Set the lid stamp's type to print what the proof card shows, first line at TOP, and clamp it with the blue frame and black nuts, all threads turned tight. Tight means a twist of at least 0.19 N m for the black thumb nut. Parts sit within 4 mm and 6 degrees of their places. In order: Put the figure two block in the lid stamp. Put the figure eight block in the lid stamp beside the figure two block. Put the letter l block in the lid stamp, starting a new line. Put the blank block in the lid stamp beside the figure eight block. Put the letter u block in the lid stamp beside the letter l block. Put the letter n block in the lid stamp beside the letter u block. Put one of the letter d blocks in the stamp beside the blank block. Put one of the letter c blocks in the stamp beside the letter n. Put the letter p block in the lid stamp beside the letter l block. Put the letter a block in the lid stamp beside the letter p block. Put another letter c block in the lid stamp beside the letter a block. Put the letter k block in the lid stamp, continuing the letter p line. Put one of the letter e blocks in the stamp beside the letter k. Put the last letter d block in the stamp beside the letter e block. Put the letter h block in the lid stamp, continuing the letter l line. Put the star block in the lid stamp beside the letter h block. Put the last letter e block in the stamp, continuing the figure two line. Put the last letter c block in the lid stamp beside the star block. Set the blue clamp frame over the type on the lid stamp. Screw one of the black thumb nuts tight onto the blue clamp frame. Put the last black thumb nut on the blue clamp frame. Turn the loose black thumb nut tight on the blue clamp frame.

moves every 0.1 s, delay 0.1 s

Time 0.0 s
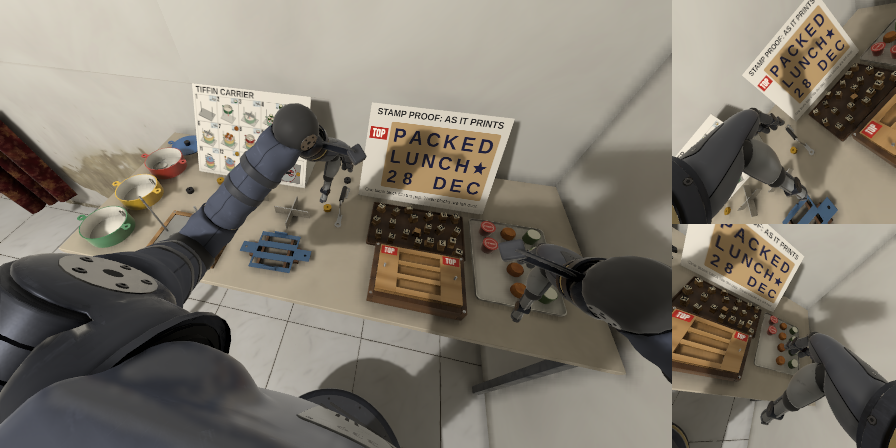C553 R584613302500600500549500587096t515488623i521606624m504606625r487607622l472604602e627588224 L502613367500600500452500412096t515512623i521394624m504394625r487393622l472396602e433611315 E529552

hold
B505500500
B518500500
B534500501
B542500501
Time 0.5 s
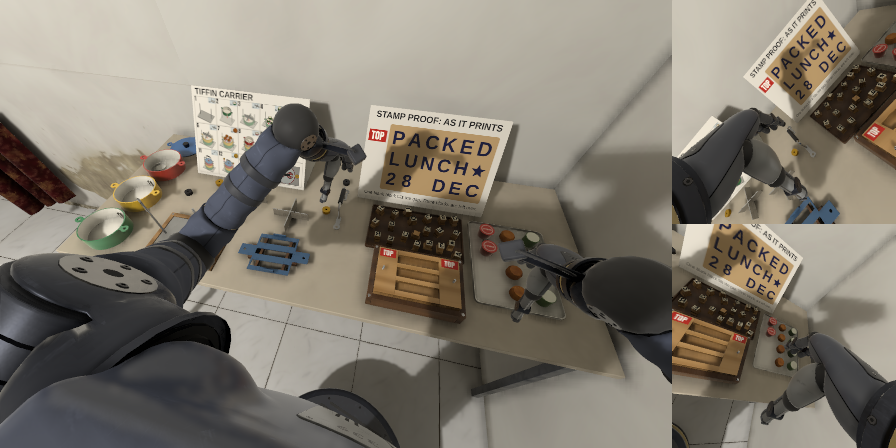C553 R584613303500600501549499587096t515488623i521606624m504606625r487607622l472604602e627588225 L502612368500600501452501412096t515512623i521394624m504394625r487393622l472396602e433612316 E529552

B541500501
B529500501
B513500499
B501500491
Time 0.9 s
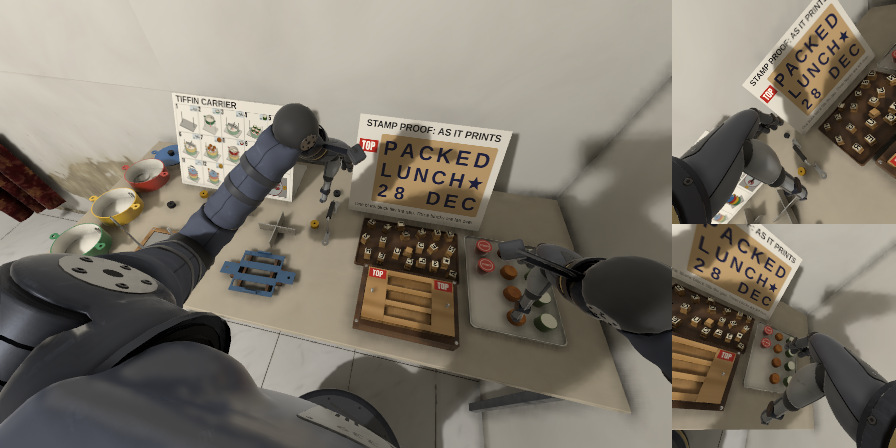C554 R583614301499600499549501587096t515488623i521606624m504606625r487607622l472604602e624588221 L501614366499600499452499412096t515512623i521394624m504394625r487393622l472396602e431611311 E529552

B498500478
B499500463
R503501501 L504501502 B500500449
L507504507 B500500439
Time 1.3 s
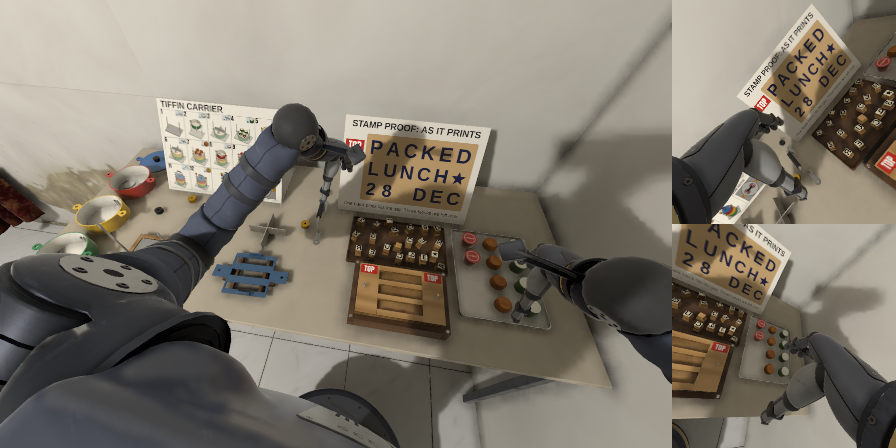C553 R585612302500600501549499587096t515488623i521606624m504606625r487607622l472604602e628588229 L502612368500600501452501412096t515512623i521394624m504394625r487393622l472396602e432612316 E529552

B501500432
R500499497 L500498497 B500500428
B500500427
B499500429
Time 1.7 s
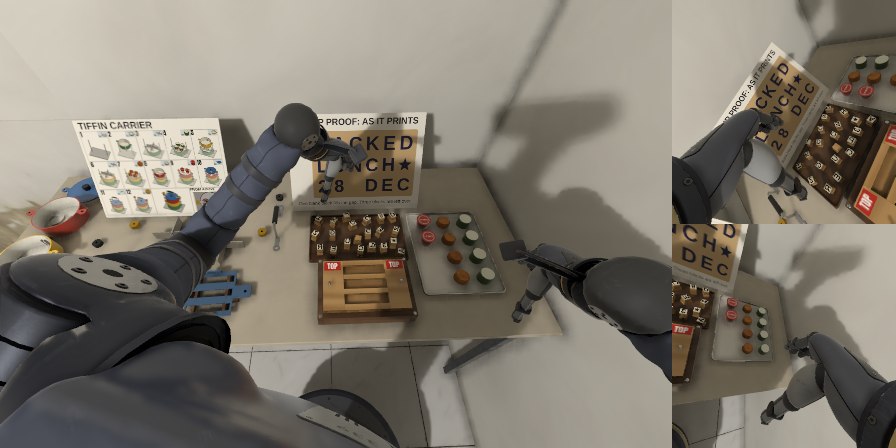C553 R584613302500600500549500587096t515488623i521606624m504606625r487607622l472604602e627588228 L503613367500600500452500413096t515512623i521394624m504394625r487393622l472396602e431611314 E529552

R500500501 B500500434
B500500442
B500500453
L498499499 B500500465
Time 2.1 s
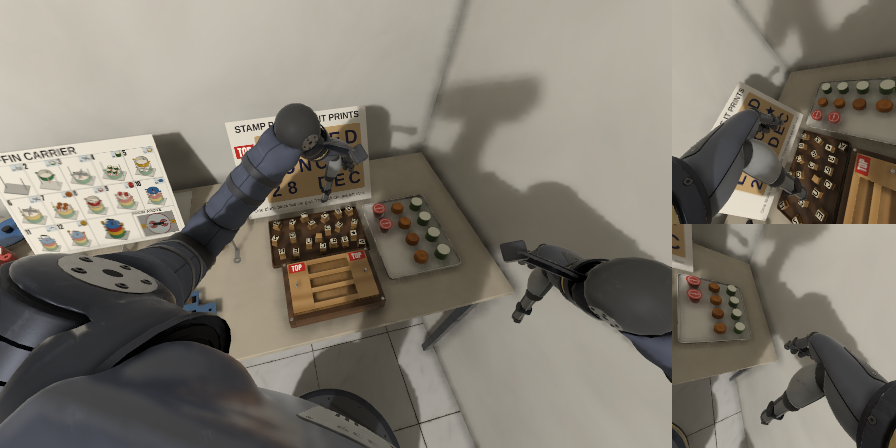C553 R584613301500600500549500587096t515488623i521606624m504606625r487607622l472604602e626588226 L502613367500600500452500412096t515512623i521394624m504394625r487393622l472396602e431611314 E529552

R498499499 B500500480
R498500501
R498500503 L498501501
R499500502 L498501501
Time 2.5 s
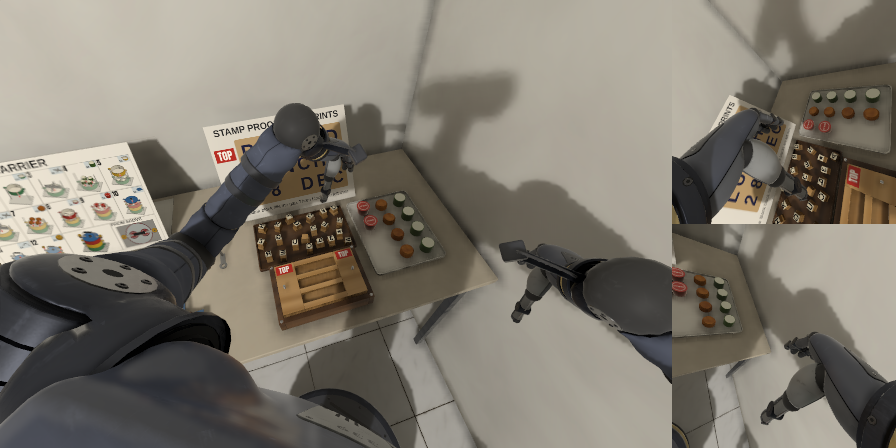C553 R584613302500600500549500587096t515488623i521606624m504606625r487607622l472604602e627588224 L502613367500600500452500412096t515512623i521394624m504394625r487393622l472396602e433611316 E529552

hold
hold
hold
hold
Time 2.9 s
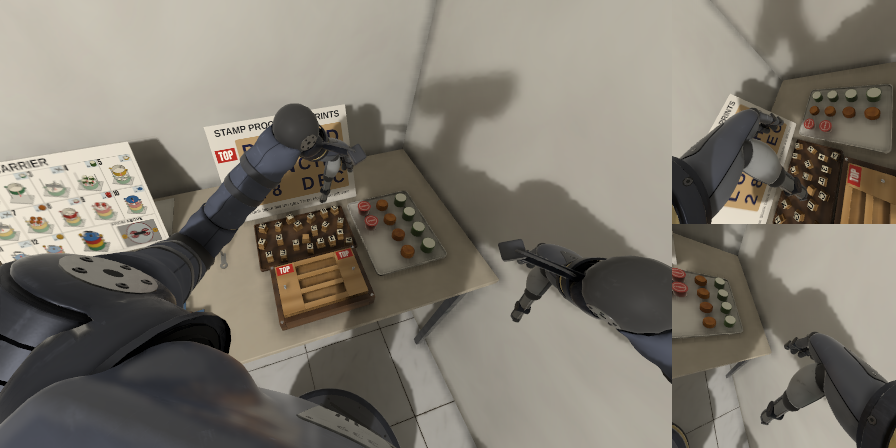C553 R584613302500600500549500587096t515488623i521606624m504606625r487607622l472604602e627588225 L502613367500600500452500412096t515512623i521394624m504394625r487393622l472396602e433611315 E529552

hold
hold
Li499500500m500513500r500505501
Li496500500m500539491r500528499l501515506
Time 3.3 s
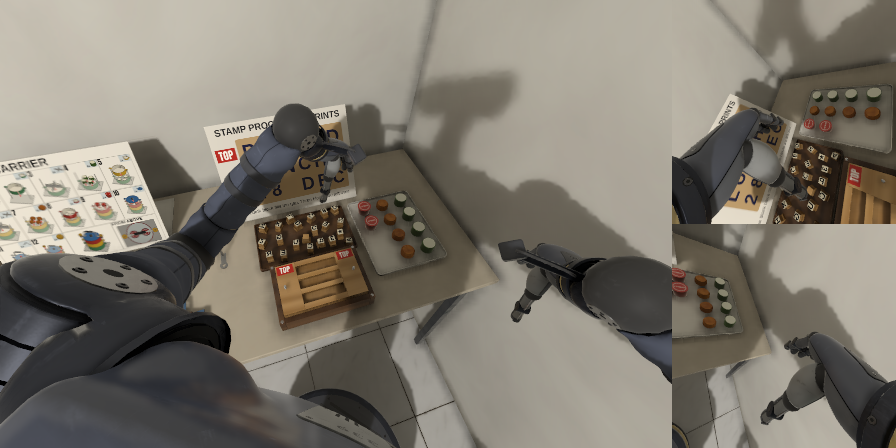C553 R584613302500600500549500587096t515488623i521606624m504606625r487607622l472604602e627588224 L502613367500600500452500412096t515512623i521394624m504397625r487394622l472396602e433611315 E529552

Li495500500m501556468r501560478l505546502
Li495500500m502546454r502559452l507563478
Lm502523460r504534447l506547454
Lm501506479l504519457
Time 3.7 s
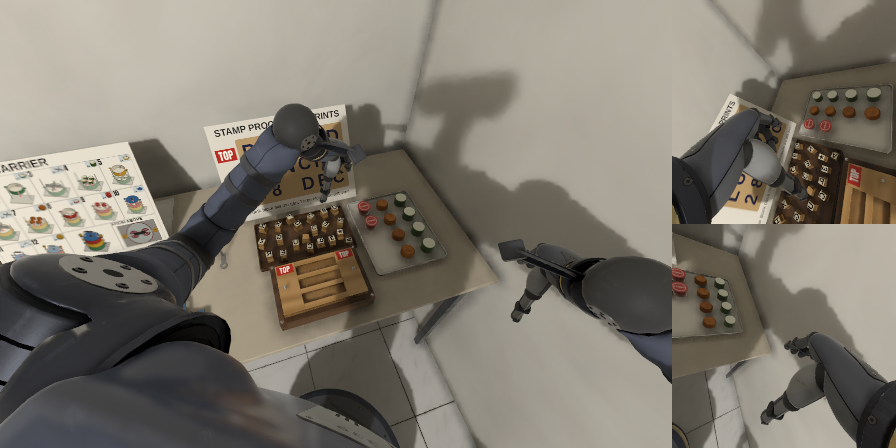C553 R584613302500600500549500587096t515488623i521606624m504606625r487607622l472604602e627588224 L502613367500600500452500412073t515512623i516395624m505454587r490458588l477454594e433611315 E529552

Lr500500488l500500479
Ll500498494
Ll501500498
L493502498498497501500t500492502i500514502l501500498
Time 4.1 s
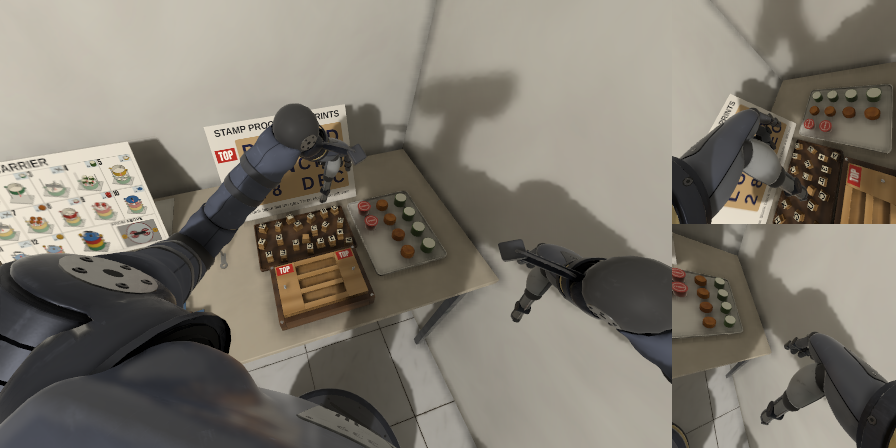C553 R584613302500600500549500587096t515488623i521606624m504606625r487607622l472604602e627588224 L502613367500600500452500412072t515512623i515395624m506456575r490460566l478461561e433611315 E529552

L482506495494491503500t500488502i500517502
L469510491489484504500t500489501i500515501
L458513488486479505500t500489500i500511500e475491497
L452515486483476505500t500491500i500511500e460480499
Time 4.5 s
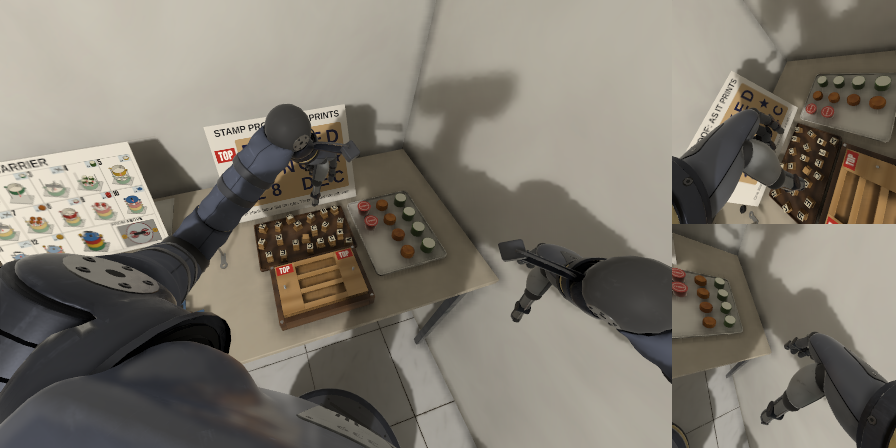C553 R584613302500600500549500587096t515488623i521606624m504606625r487607622l472604602e626588224 L492616364497599488467488406051t515500625i515412626m506456575r490460566l479461560e430612314 E529552

L449516487482475504500t500490500i500511500e454474497
L449516487482475502500t500490500i500511500e453472492
L450516486482476501500t500491500i500512500e451468487
L454514487484478499500t500491500i500506500e454465485
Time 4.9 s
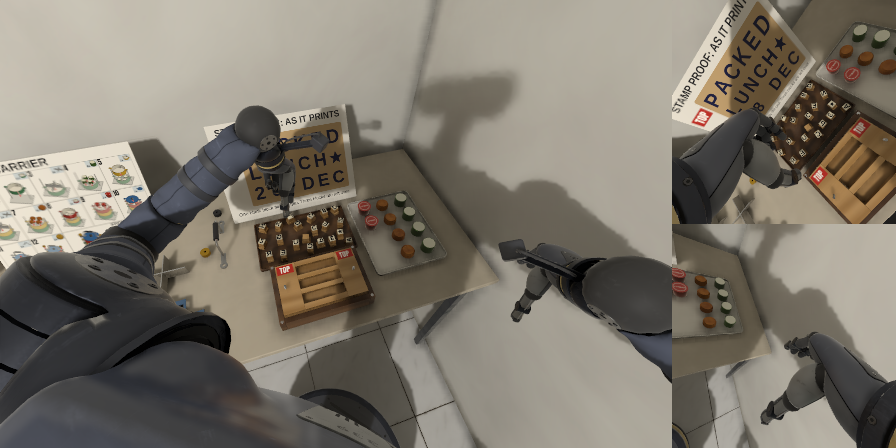C553 R584613302500600500549500587096t515488623i521606624m504606625r487607622l472604602e627588224 L471623357502593462503462407032t515488625i515425626m506457575r490460566l479461560e412602311 E529552

L462511489487481498500t500491500i500507500e461465486
L475507493491488498500t500490500e474473491
L489503497496495500500t500497499i500506499e489486497
Lt501485496i502516495m500500498r500499498l500500498
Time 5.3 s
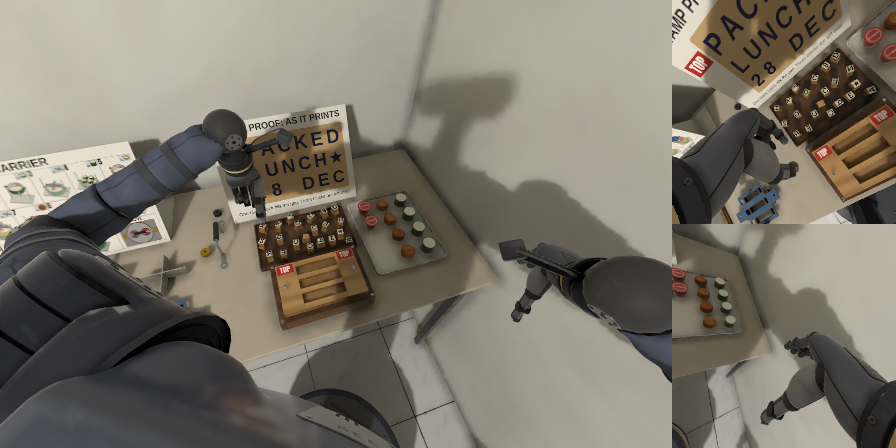C553 R584613302500600500549500587096t515488623i521606624m504606625r487607622l472604602e627588225 L458626352514585449523447418018t515478625i515433626m506457575r490460566l479461560e396588306 E529552

L501500500500500500500t500497499i500501499m500500499r500499500l500500499
Lt500489498i501508498m500500498r500499499l500500499
Lt499503502i499491503m500500501r500500501l500500501
L498505502503504501500t500498500i500500501
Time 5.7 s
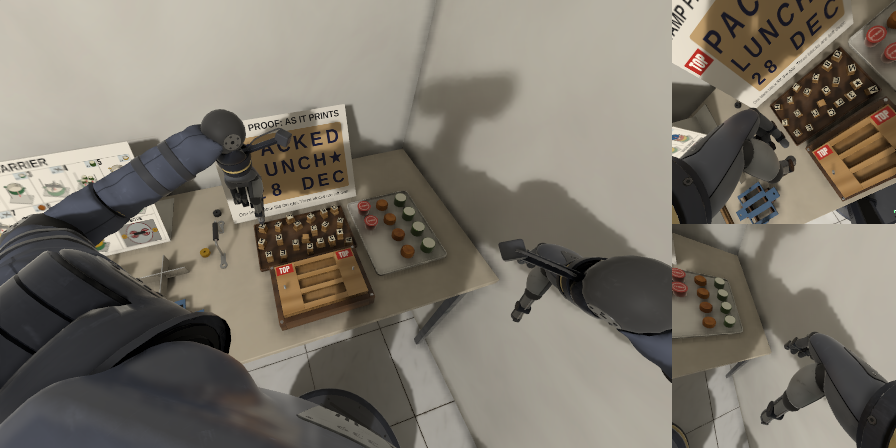C553 R584613302500600500549500587096t515488623i521606624m504606625r487607622l472604602e627588225 L457626352515585449523447418004t516469623i516442623m506456573r490459565l479461559e395587305 E529552

L493514507510511502500t500504501i499493501
L488526512518518503500i499496500
L483537515525523502500
L481547516528525500500
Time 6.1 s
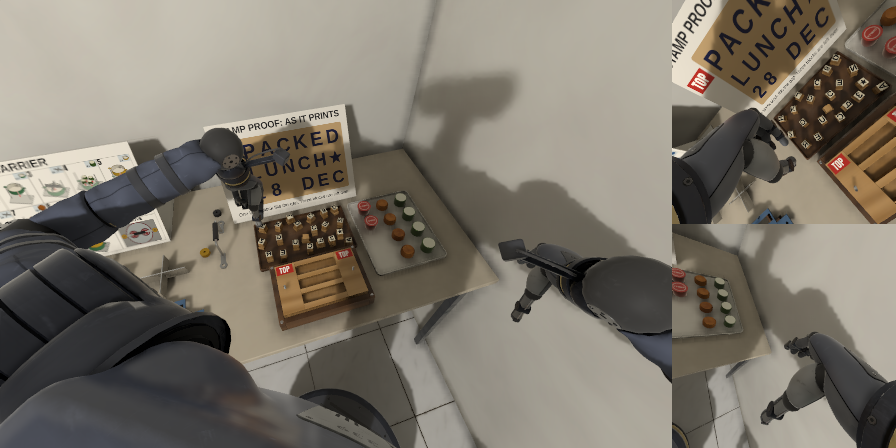C553 R584613302500600500549500587096t515488623i521606624m504606625r487607622l472604602e626588224 L453635356503593464507464407011t515472624i515435625m506456574r490460566l478461560e391586301 E529552

L482553514526525498500
L485552511521520497500
L490545507513512498500
L495532503507505499500
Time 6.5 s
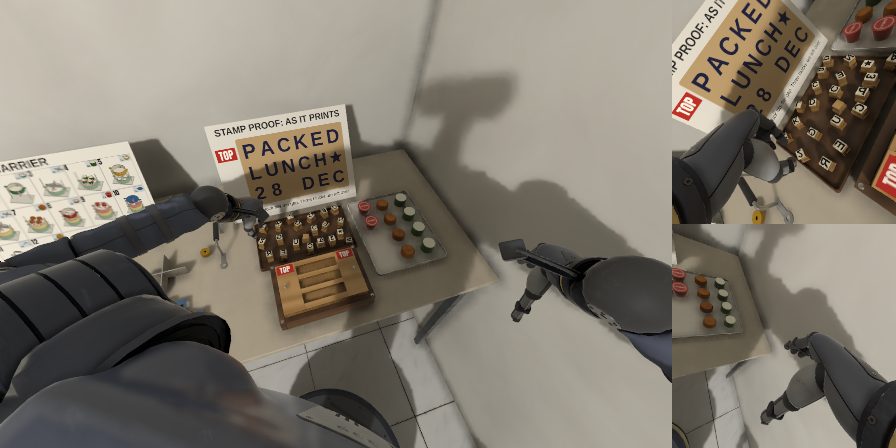C553 R584613302500600500549500587096t515488623i521606624m504606625r487607622l472604602e627588225 L447656363499600496476496403012t515472624i515435625m506456574r490460566l478461560e386589286 E529552

L498515501
hold
L500500500500500500500
hold
